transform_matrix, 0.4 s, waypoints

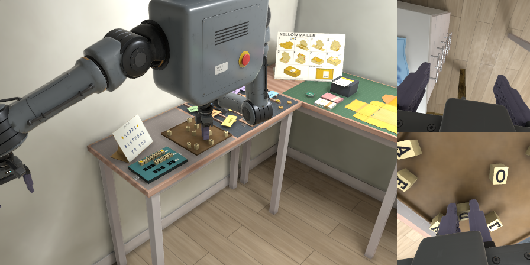R 327 -336 30, -1 0 -100, 85 -53 -1, 18. L 337 526 185, 0 0 -100, 0 -100 0, 94. Base. Camera -710 743 977, 60 -60 -53, -71 -71 0
right matrix: 0.526 0.851 -0.006 0.327 0.851 -0.526 0.001 -0.336 -0.002 -0.006 -1.000 0.030; gripper: 0.018
left matrix: 1.000 0.000 0.000 0.337 0.000 -1.000 0.000 0.526 0.000 0.000 -1.000 0.185; gripper: 0.094
base: 0.000 0.000 0.000

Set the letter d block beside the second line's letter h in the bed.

right matrix: 0.526 0.851 -0.004 0.327 0.851 -0.526 0.002 -0.336 0.000 -0.004 -1.000 0.040; gripper: 0.000
left matrix: 1.000 0.000 0.000 0.338 0.000 -1.000 0.000 0.526 0.000 0.000 -1.000 0.185
